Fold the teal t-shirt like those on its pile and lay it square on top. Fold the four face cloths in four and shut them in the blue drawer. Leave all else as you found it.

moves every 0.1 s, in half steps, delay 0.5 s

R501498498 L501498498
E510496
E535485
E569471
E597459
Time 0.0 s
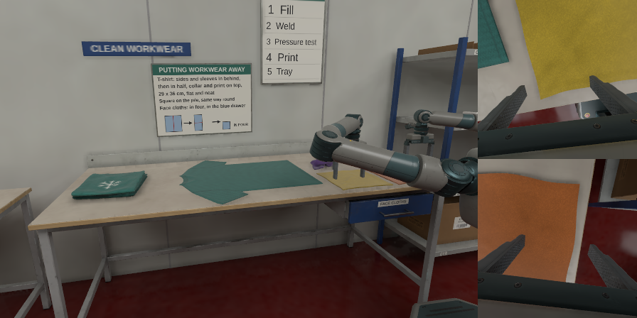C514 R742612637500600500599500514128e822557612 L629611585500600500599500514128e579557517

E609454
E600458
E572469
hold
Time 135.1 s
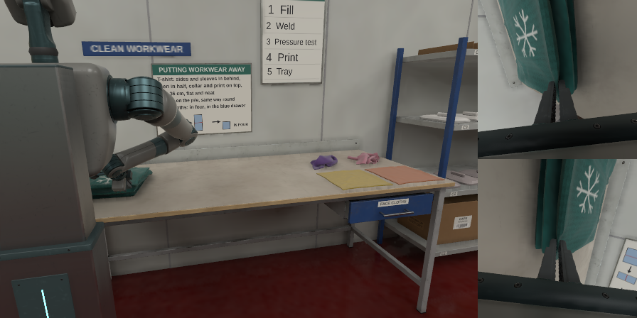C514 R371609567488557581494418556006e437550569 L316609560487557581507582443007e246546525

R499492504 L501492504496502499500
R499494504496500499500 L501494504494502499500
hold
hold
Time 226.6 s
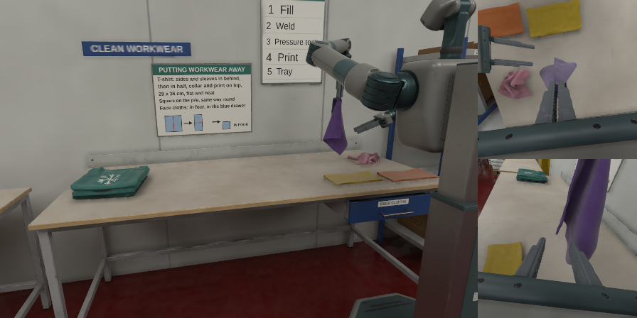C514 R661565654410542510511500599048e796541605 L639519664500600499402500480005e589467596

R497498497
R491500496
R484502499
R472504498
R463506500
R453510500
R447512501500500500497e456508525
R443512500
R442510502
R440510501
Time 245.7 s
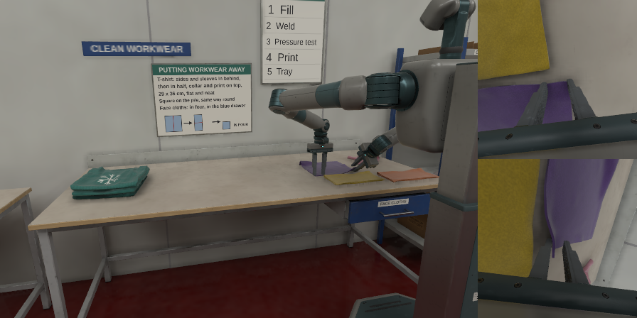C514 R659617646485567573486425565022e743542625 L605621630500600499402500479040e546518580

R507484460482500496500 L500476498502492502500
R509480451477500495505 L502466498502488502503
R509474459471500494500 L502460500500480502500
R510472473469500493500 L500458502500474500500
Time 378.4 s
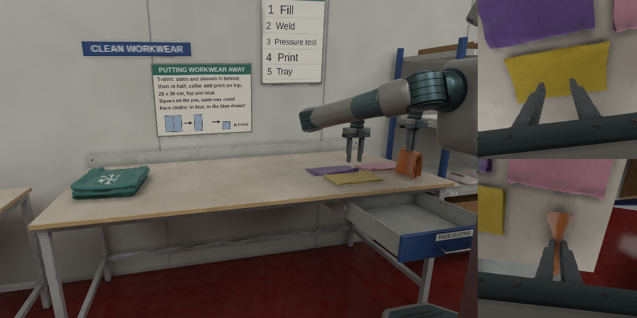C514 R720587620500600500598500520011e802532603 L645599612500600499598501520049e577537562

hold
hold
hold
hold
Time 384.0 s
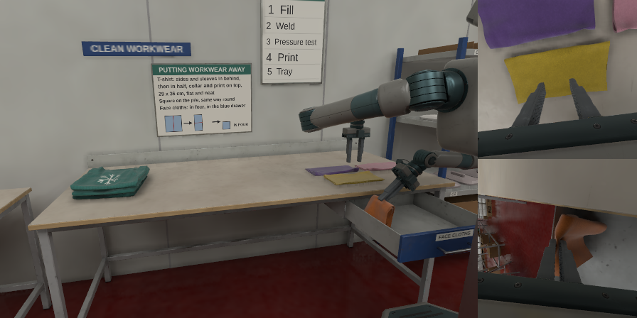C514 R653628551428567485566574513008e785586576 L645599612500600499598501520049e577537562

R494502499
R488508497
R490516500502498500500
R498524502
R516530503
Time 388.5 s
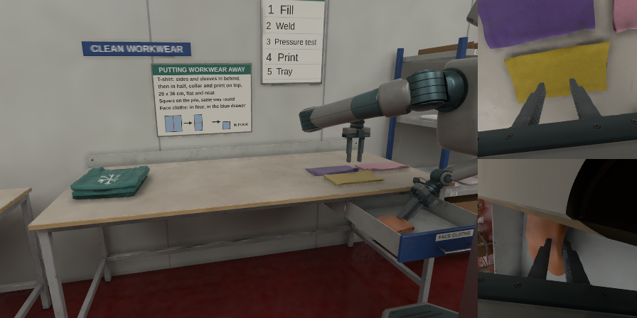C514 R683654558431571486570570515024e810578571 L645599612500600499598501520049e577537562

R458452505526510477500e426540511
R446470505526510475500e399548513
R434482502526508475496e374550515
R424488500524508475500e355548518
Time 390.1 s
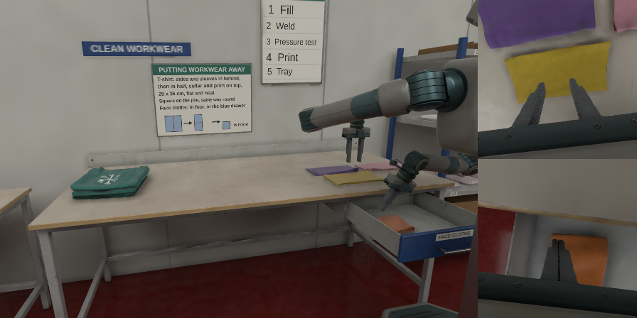C514 R657644560465591521592530524000e759592573 L644599612500600499598501520049e577537562

hold
hold
hold
hold
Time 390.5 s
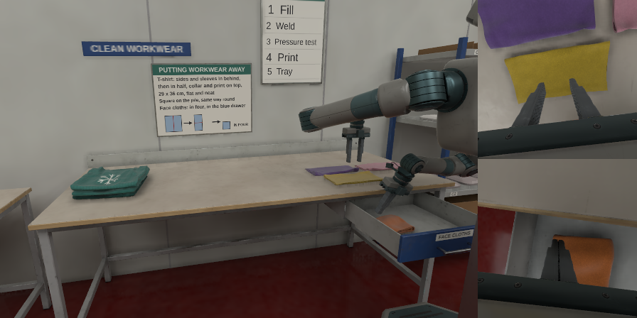C514 R656645560466591522593529524000e758593572 L644599612500600499598501520049e577537562

R502498500
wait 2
R502504498
R502512498
R502528500
R502538502e507504495
R502538502e507504497
R502528500
R502516500
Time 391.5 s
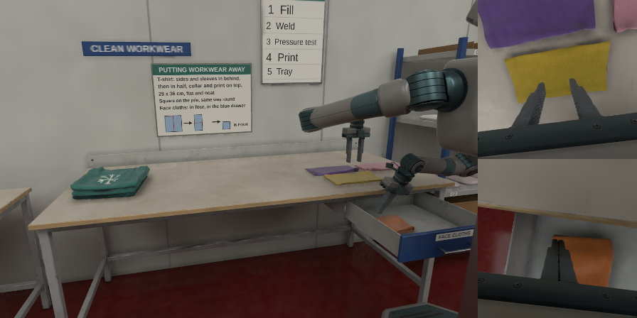C514 R656646560466591522593529524000e758593572 L644599612500600499598501520049e577537562

hold
hold
hold
hold
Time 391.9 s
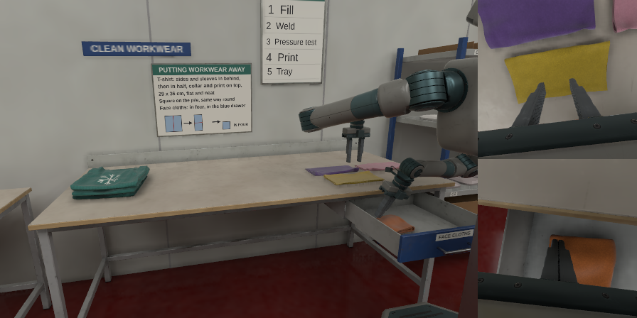C514 R656652561466591522593529524000e759594571 L644599612500600499598501520049e577537562

R500502498
R500506498
R500508498
R500508498
R500508498
R500510498
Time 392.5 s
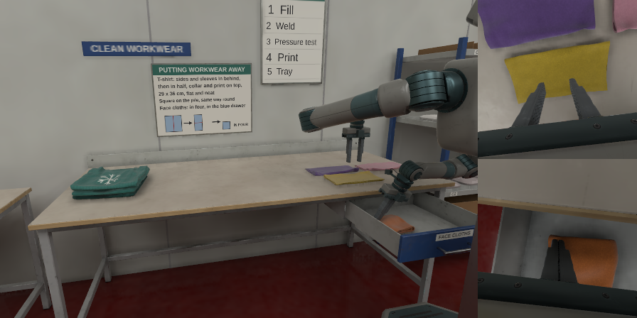C514 R656653561466591522593529524000e760594571 L644599612500600499598501520049e577537562

R500510498
R502510498
R502508498
R502510498
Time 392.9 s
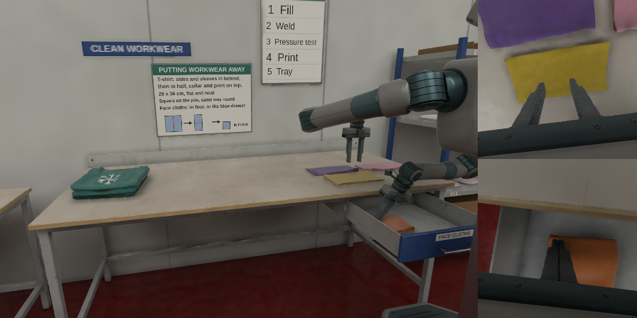C514 R656655561466591522593529524000e760594570 L644599612500600499598501520049e577537562

R500510500
R500510500
R502496498
hold
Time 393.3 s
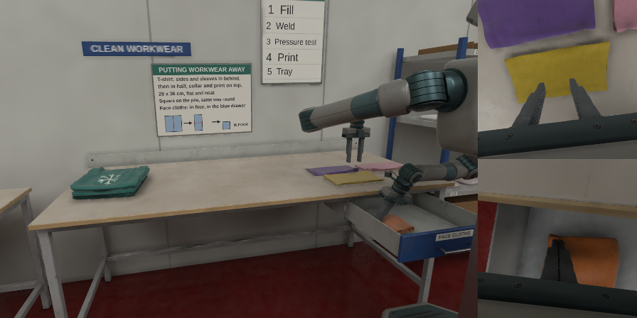C514 R656657561466591522593529524000e760595569 L644599612500600499598501520049e577537562

hold
hold
hold
hold
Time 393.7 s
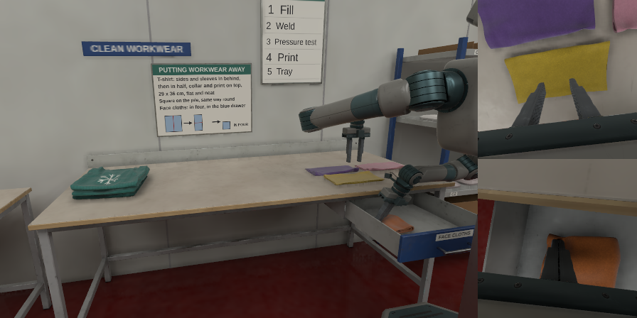C514 R656658561466591522593529524000e760595569 L645599612500600499598501520049e577537562

R500500502
R499500504
R498500510
R497498514
R495498515
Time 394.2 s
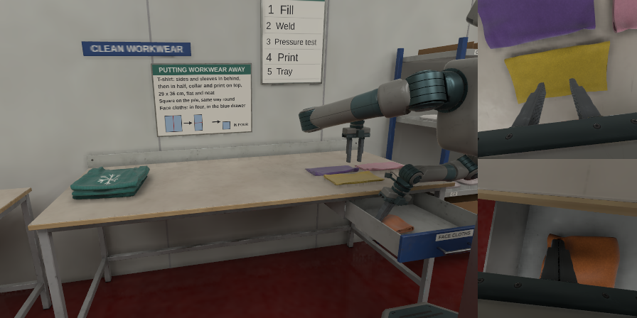C514 R656657561466591522593529524000e760595569 L644599612500600499598501520049e577537562

R495498515
R495498515
R495498515
R497500514
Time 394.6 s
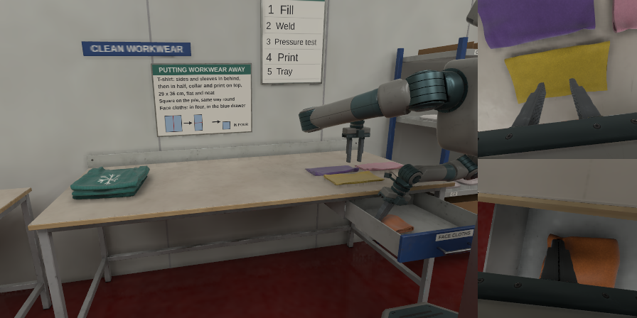C514 R655657562466591522593529524000e760595570 L644599612500600499598501520049e577537562

R498500510
hold
hold
hold
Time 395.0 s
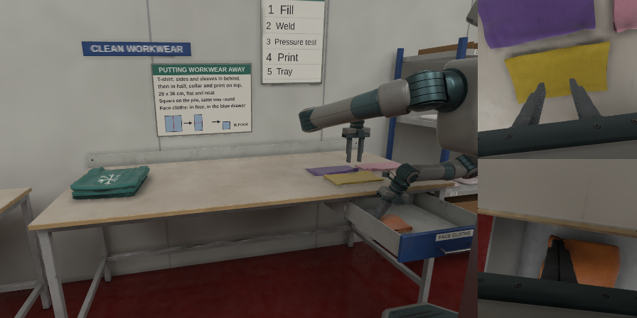C514 R654657565466591522593529524000e759594571 L644599612500600499598501520049e577537562

R505486495
R510472490
R516450485e508490512
R523434478500500500507e506486518
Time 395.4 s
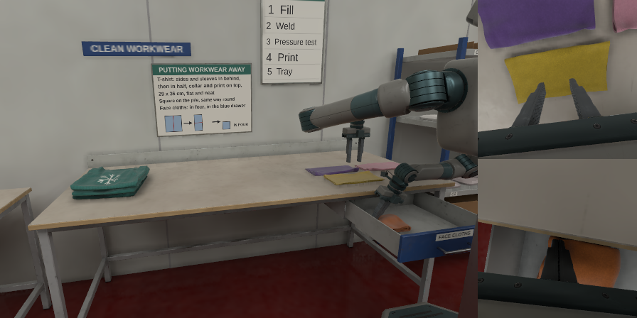C514 R654657566466591522593529524000e759594571 L644599612500600499598501520049e577537562

R530416474498500498500e503482523
R537404471497502493509e496480526
R541396472496502491500e490478527
R545394473494500490505e486476528
R549398482494500489500e485472532
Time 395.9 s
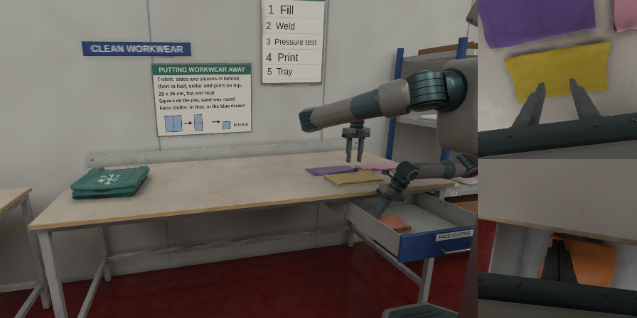C514 R655652565466591522593529524000e760593572 L644599612500600499598501520049e577537562

R553402491493500486506e487464540
R560404507493500484500e489432567
R569404519493500484505e497394598
R577408533494500482500e511360617
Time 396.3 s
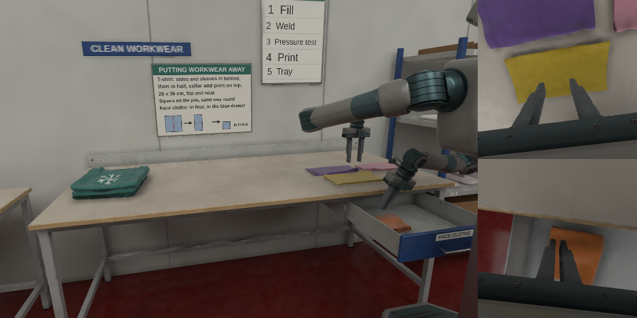C514 R661636560469593521594527523014e760589577 L644599612500600499598501520049e577537562

R583414543494500482505e526338616
R581424550494502480500e537334602
R576436553492502480503e551356577
R569452560491502484500e565394547
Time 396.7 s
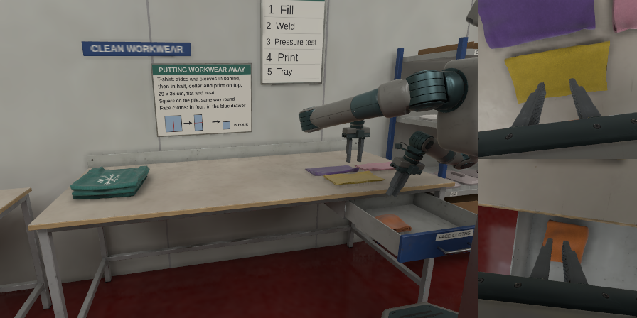C514 R670620559475595517595521522025e758580586 L644599612500600499598501520049e577537562

R561464567492500488503
R556472580494500490500
R552476591493500492503
R548480600495500493500
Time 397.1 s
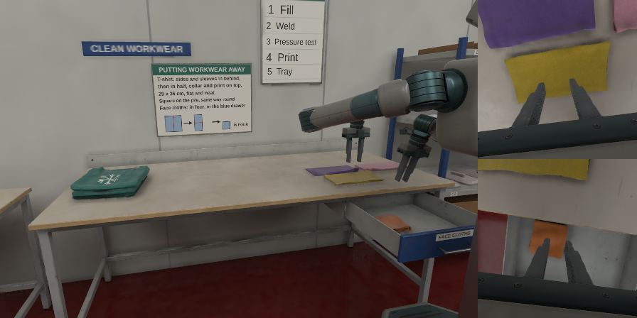C514 R683606566484598515597512521033e764554604 L645599612500600499598501520049e577537562

R544482610495500495504
R540484615495500493500
R536486618495502493503
R529488619495500493500
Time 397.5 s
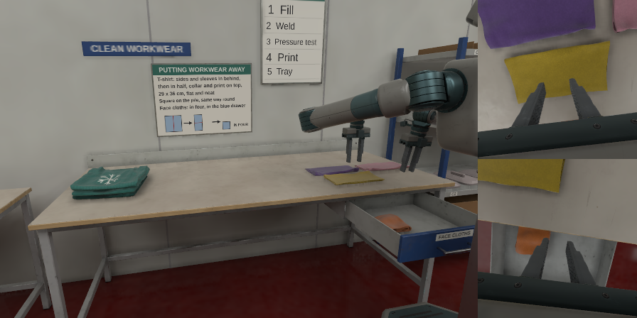C514 R694600578492599510598506521039e777543607 L645599612500600499598501520049e577537562

R523492618497500495500
R518494614497500495500e505472505
R513498611
R509500610498500498500
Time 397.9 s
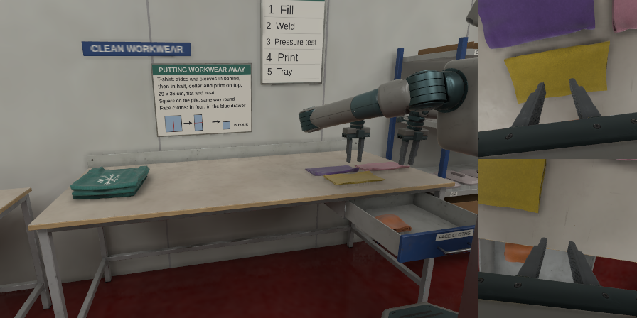C514 R701597597495600506598503521046e788536607 L645599612500600499598501520049e577537562

R507504608500500500503
R507508610500500500500
R505510610
R502514611500500500500
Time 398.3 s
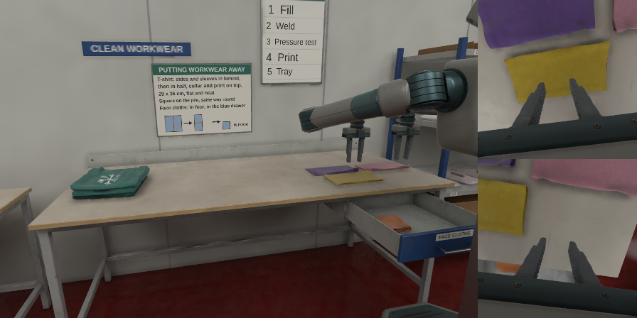C514 R705596617499600503598501520046e791531607 L645599612500600499598501520049e577537562

R500516611500500500500
R498518604e444496512
R496516591500500500500
R496514573
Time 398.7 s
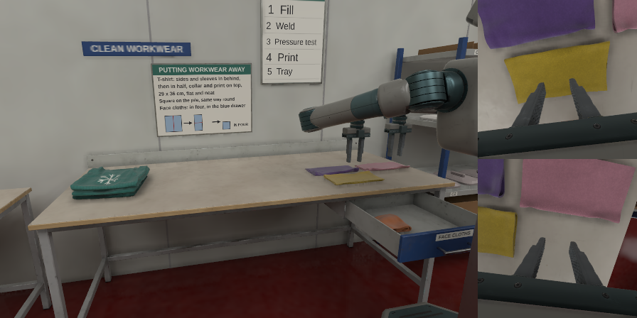C514 R707597636499600501598500520049e788530608 L645599612499600499598501520049e577537562

R497510553
R496506530
hold
hold
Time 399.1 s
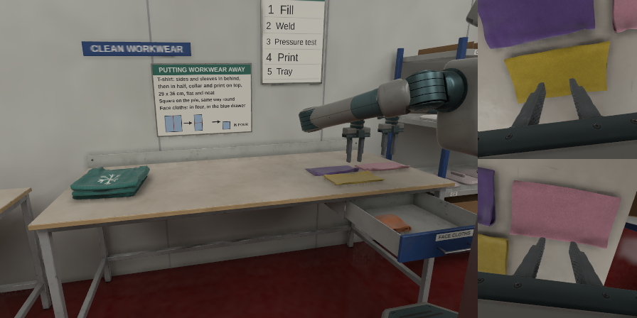C514 R707600655499600500598501520049e780529610 L645599612499600499598501520049e577537562

hold
hold
hold
hold
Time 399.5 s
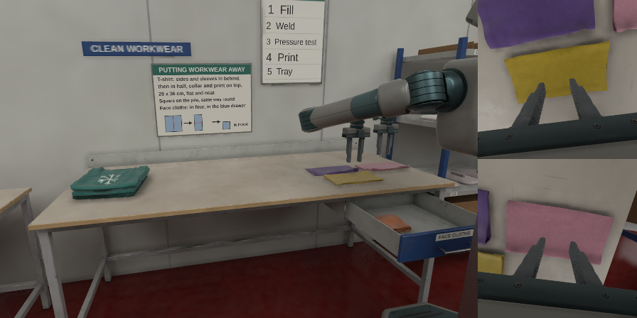C514 R707602664499600500598501520049e775529611 L645599612500600499598501520049e577537562

hold
R498498498
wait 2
R501506496
R501518494
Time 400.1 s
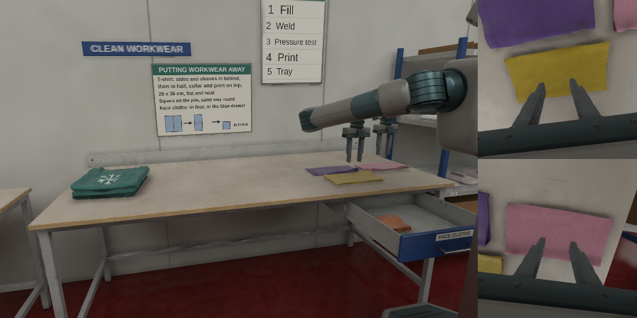C514 R707602664499600500598501520049e775529611 L645599612500600499598501520049e577537562

R502538490500500498500
R502556490
R502570490
R501572494
R501558496
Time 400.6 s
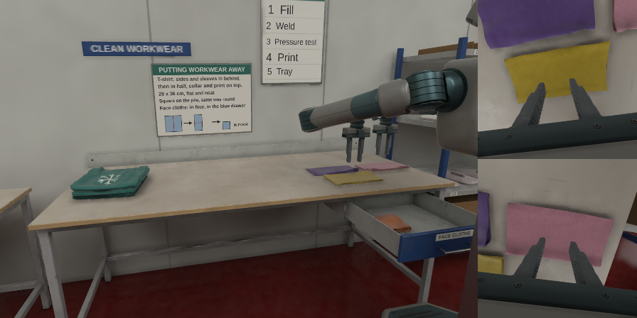C514 R706604664499600500598501520049e774530611 L645599612500600499598501520049e577537562

R500540498
R500520498
hold
hold
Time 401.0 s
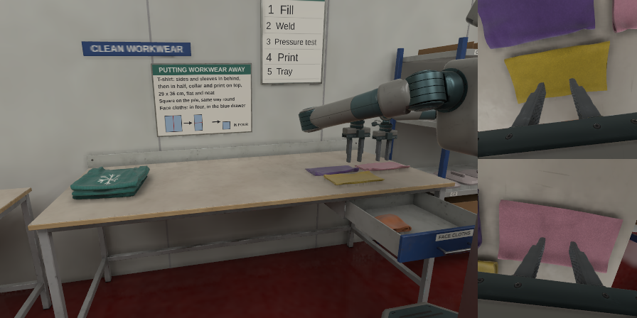C514 R707614663500600500598500520049e773536610 L645599612500600499598501520049e577537562

hold
R500500498
hold
R500502498
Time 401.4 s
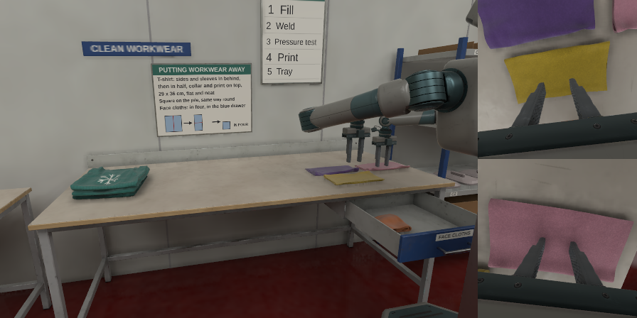C514 R707620663500600500598500520049e772539609 L645599612500600499598501520049e577537562

R500504498
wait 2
R500502498
hold
R500504498500502500496
hold
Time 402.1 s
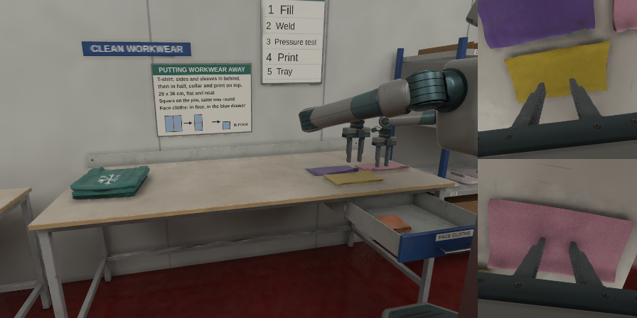C514 R707620663500600500598500520049e772539609 L645599612500600499598501520049e577537562

R500504498500500500496
hold
R503502497500500500496
hold
R503504497500500500497
hold
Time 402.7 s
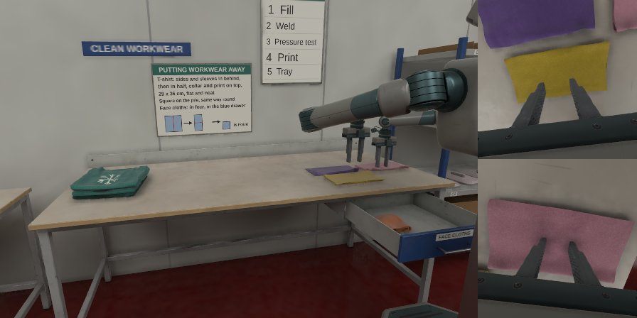C514 R706621663500600500598500520044e772539609 L645599612500600499598501520049e577537562

R503504497500500500496
hold
R502504498500500500497
hold
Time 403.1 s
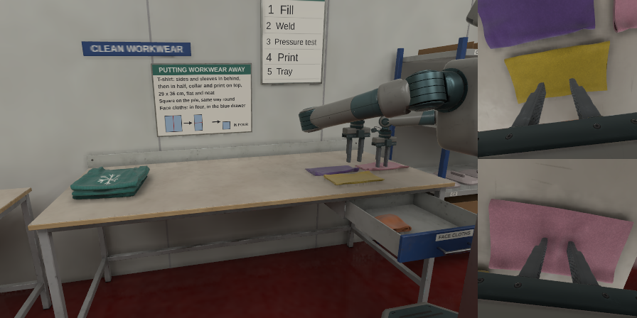C514 R706620663500600500598500520038e772539609 L645599612500600499598501520049e577537562

R502504498498500500496
hold
R503504497500500500497
hold
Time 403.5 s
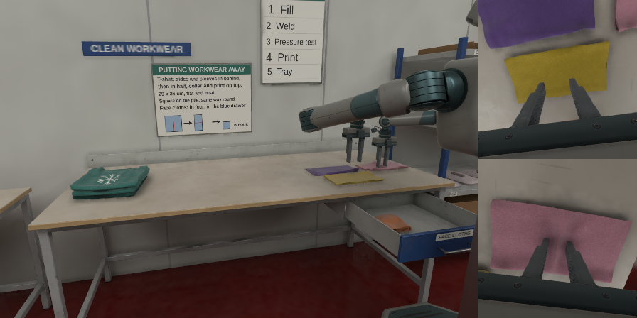C514 R706621662500600501598500520032e772540609 L645599612500600499598501520049e577537562

R503504497500500500496
hold
R503504497500500498496
hold
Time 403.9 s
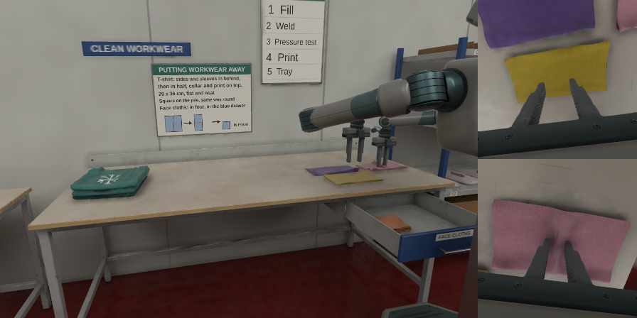C514 R706621663500600500598500520026e772540609 L645599612500600499598501520049e577537562

R503504497500500500496
hold
R502506498498500500496
hold
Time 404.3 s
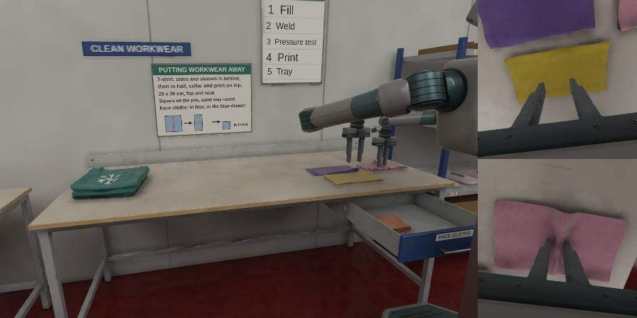C514 R707621663500600500598500520021e772540609 L645599612500600499598501520049e577537562

R500504498500500500496
hold
R503504497500502500496
hold
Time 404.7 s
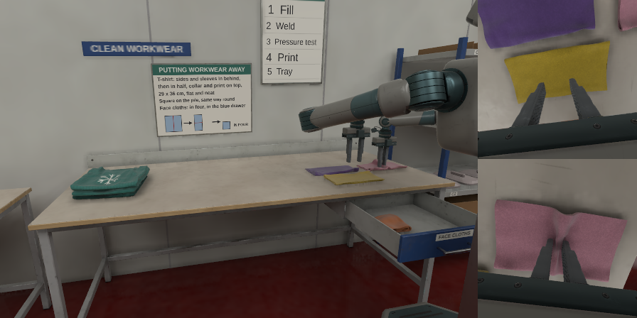C514 R707620663500600500598500520016e772540609 L645599612500600499598501520049e577537562

R503504497500500500496
hold
hold
hold
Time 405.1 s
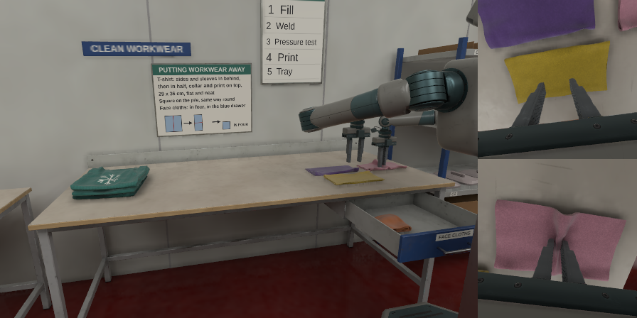C514 R706620663500600500598500520014e772540609 L645599612500600499598501520049e577537562

R502506498500500500497
hold
R500504498500500500497
hold
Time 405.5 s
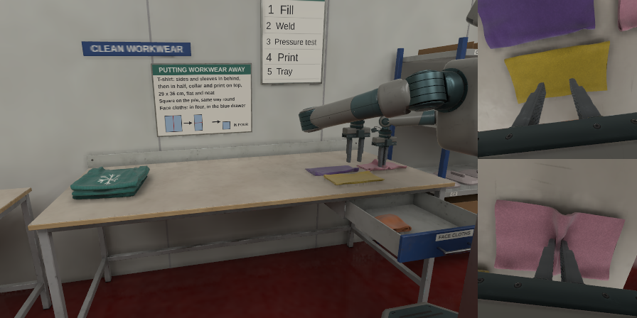C514 R707620662500600500598500520012e772540609 L645599612500600499598501520049e577537562

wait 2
R502492498
R502484498
R502468498500500500497
R501452496
R501434496
R503424497
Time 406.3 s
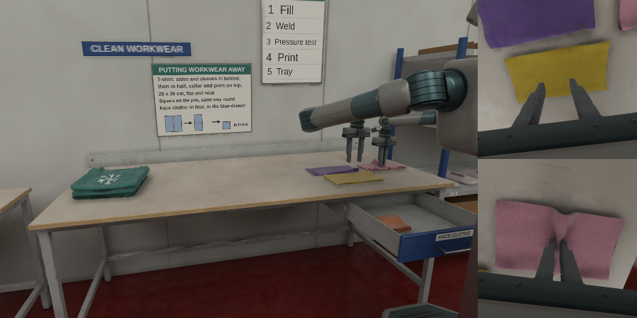C514 R707620662500600500598500520010e772539609 L645599612500600499598501520049e577537562

R502420498
R502418498
R500420498
R500418498e498454510
